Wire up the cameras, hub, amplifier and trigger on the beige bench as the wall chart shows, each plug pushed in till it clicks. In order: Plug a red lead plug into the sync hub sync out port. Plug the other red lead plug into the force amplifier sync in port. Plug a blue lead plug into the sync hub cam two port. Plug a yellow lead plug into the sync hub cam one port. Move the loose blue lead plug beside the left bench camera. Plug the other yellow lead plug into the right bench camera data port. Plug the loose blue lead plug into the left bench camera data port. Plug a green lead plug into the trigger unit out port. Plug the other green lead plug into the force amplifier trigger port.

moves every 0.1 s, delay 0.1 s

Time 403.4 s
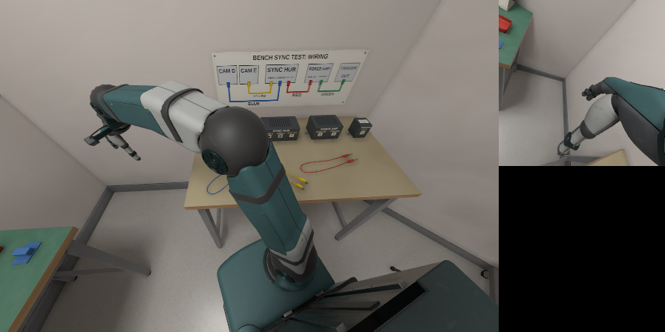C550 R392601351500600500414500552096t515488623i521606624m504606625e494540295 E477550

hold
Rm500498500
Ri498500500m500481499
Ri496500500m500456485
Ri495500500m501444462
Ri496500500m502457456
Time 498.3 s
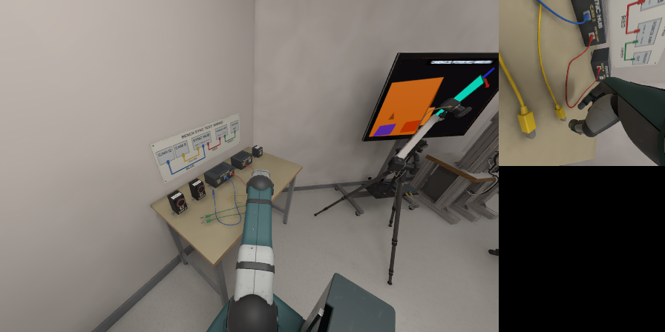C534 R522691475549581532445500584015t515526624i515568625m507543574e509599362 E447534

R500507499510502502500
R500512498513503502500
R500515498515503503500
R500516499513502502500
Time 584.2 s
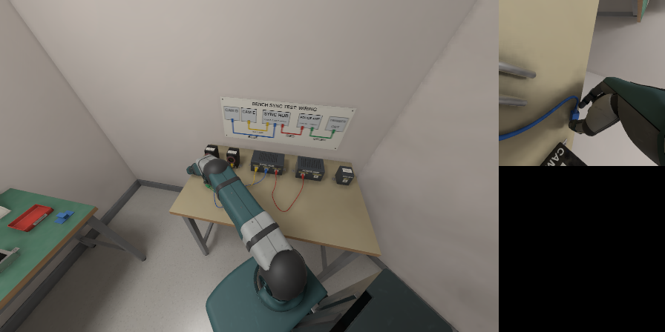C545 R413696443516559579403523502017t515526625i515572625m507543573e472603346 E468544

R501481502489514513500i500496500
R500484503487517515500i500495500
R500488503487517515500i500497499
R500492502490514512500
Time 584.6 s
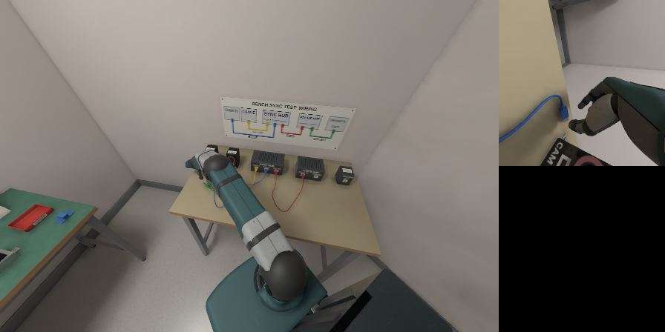C545 R413690444519571568402510516016t515526625i515570626m507543574e473598346 E468544

R500494501493510508500
R500497500496505504500
hold
hold
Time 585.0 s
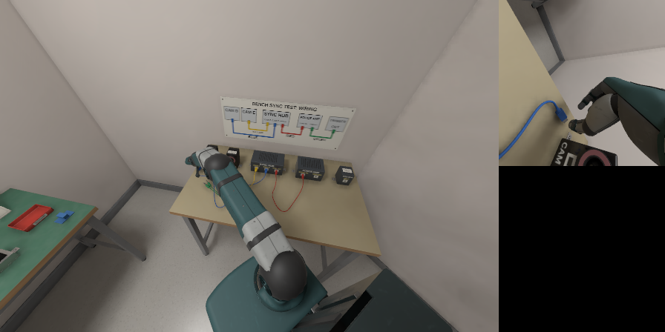C545 R413688444518581556405500531015t515526625i515568625m507544574e474597346 E468544

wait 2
R501504500505497499500t500498500i500502500
R501509499510494497500
R502514498514491496500
R502517498516490495500
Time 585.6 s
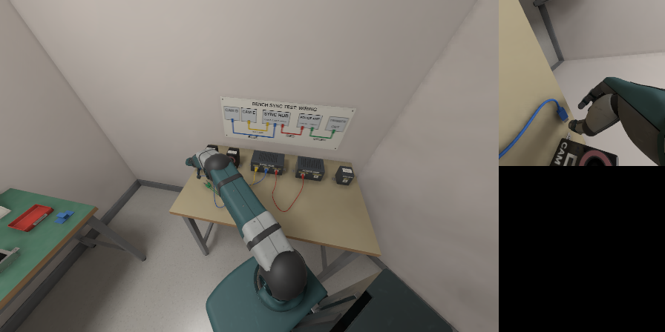C545 R413689444517577562404500526017t515524625i515569625m507544574e474597346 E468544

R502518498514492496500
R501517499509495497500
R500514500
R498511500
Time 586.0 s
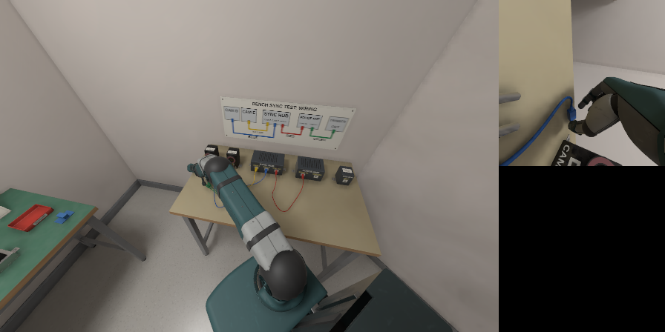C545 R413695444513564576401501516018t515524625i515570625m507544574e473601347 E468544

R495507501
R494502501499500500500t500506500i499496500
R495500501
Rt500506500i500496500
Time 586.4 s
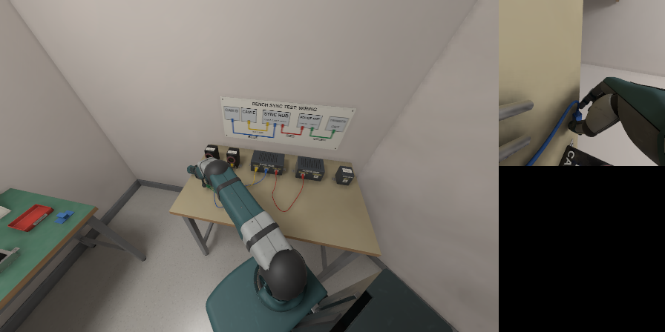C545 R412699444513563577401502515017t515524625i515569625m507544574e472605347 E468544

Rt500505500i500495500
R500500500t500505500
Rt500505500i500495500
Rt500505500i500495500
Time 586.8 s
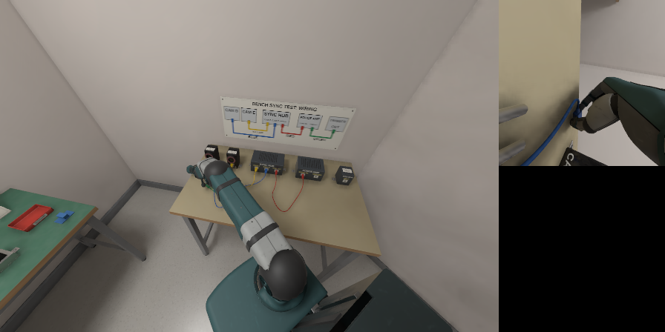C545 R411699444513563577401502515007t515531625i515564625m507544574e472605347 E468544

Rt500505500i501495500
Rt501503499i501497499
Rt501507497i501493497m500500498
Rt501510496i502489496m500500497
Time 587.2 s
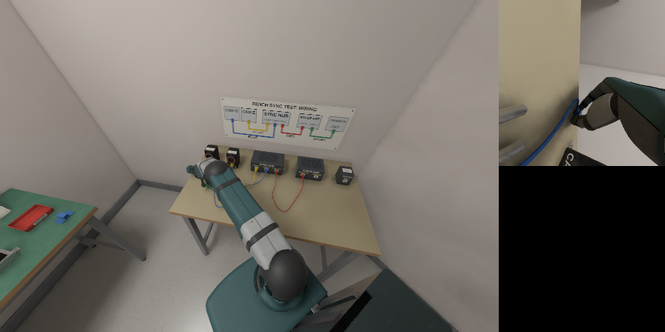C545 R411699444513563577401502515004t515534625i515563626m507544574e472605347 E468544

Rt500506498i501493498
Rt500504499i501496499m500500497
Rm500500497
Rm500500497
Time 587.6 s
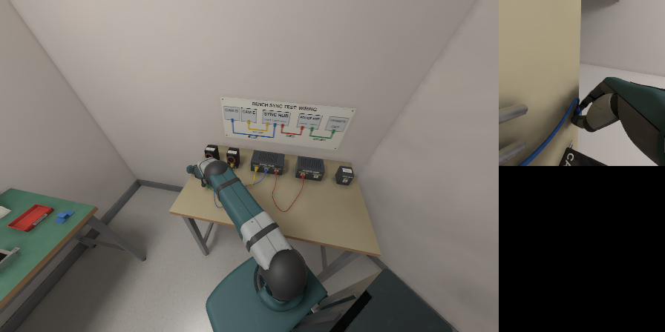C545 R411699444513563577401502515003t515535624i515562625m507544571e472605347 E468544

R500499500i501495499m500500497
R500493500m500500497
R501485500
R508480498500500498500
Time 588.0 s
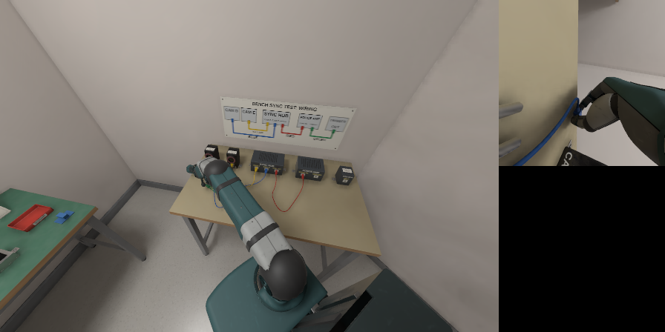C545 R411698444513563577401502515003t515535624i516562625m507544567e472604347 E468544

R517480496499500497500
R525487494499500495500
R529495493499500494500
R526500494499500495500t501504499
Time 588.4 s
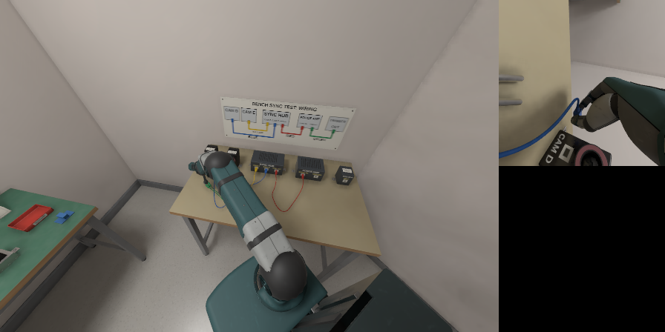C545 R419690442516562576401507515003t515535624i516562625m507544566e475594346 E468544

R519501497499501496500
R511501499
hold
hold
